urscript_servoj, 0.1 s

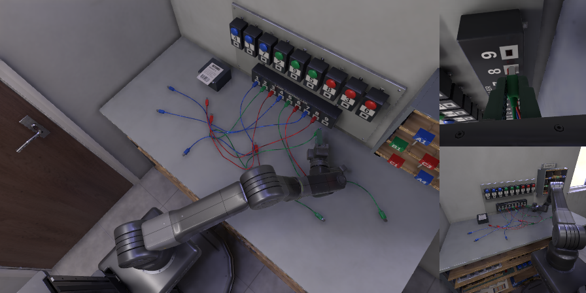R joints 30 79 44 102 68 146, 816 -192 87, 82 57 -4, -4 -1 -100, 13. Torso joints 529. Base. Camera 229 -345 1145, 25 37 -90, 66 -74 -12
servoj([0.5288, 1.3825, 0.7603, 1.7789, 1.1880, 2.5506])
rq_move(225)
set_torso([0.529])
set_base([0.000, 0.000, 0.0000])

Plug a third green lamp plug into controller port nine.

servoj([0.5285, 1.4144, 0.7064, 1.7833, 1.2268, 2.5501])
rq_move(255)
set_base([0.000, 0.000, 0.0003])
